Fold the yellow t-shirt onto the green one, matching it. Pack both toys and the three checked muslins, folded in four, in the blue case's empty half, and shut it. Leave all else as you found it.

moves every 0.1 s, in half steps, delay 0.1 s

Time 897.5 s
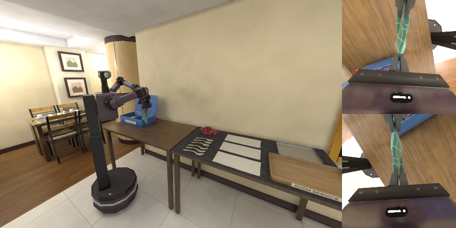C515 R416598639481594529583500555004e432527545 L401595661507599489417500444004e326503692

B513525570
B514525571
B513524570
B512522565
B511520558
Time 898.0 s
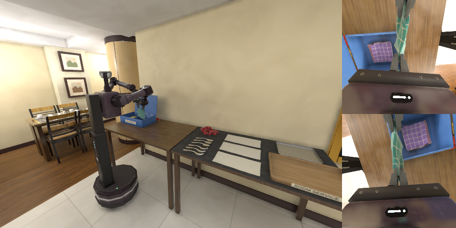C515 R396598679474594522566500575004e436527591 L376595697510599491435500424004e295503707

B510517549
B507513537
B505508523
hold
hold
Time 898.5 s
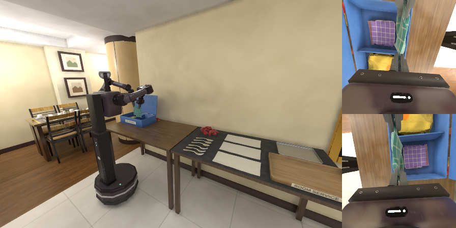C515 R383598696472594519556500583004e434527613 L361595711511599493445500417004e280503710

hold
hold
hold
hold
hold
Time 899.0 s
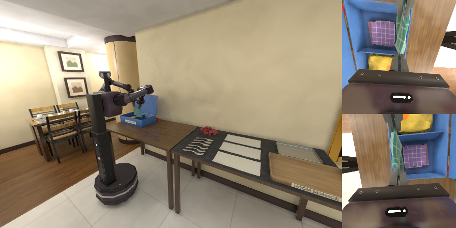C515 R384598695471594519556500583004e434527613 L362595710510599493444500417004e281503710

hold
hold
R498498498500500500500 L498498498
hold
hold
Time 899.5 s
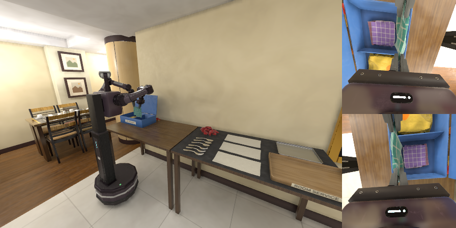C515 R384598695471594519556500583004e434527613 L362595710510599493444500417004e281503710

R498500498
hold
R498514498 L496514497
R494544497 L494544497
R494568497 L494566499
R494576497 L494574499
